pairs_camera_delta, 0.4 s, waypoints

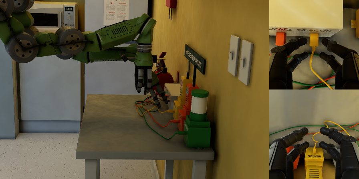R 33 -7 1635, -3 97 26, -15 -26 95, 24, tips 18 -20 147, 18 20 146, -18 20 146, -18 -20 147. L 123 54 1834, 46 85 26, 7 26 -96, 30, tips 19 23 147, 18 -23 147, -18 -21 147, -18 21 147. Base. Camera 552, 3 -97 -26

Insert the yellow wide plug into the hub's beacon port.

R: position x=+0 y=+0 z=+0 grip=+1 thumb thumb_x=+0 thumb_y=+0 thumb_z=+0 index index_x=+0 index_y=+0 index_z=+0 middle middle_x=+0 middle_y=+0 middle_z=+0 ring ring_x=+0 ring_y=+0 ring_z=+0 | L: position x=-7 y=-10 z=-4 grip=-1 thumb thumb_x=+0 thumb_y=-1 thumb_z=+0 index index_x=+0 index_y=+0 index_z=+0 ring ring_x=+0 ring_y=+1 ring_z=+0 | base forward=+0 left=+0 turn_left=+0.0
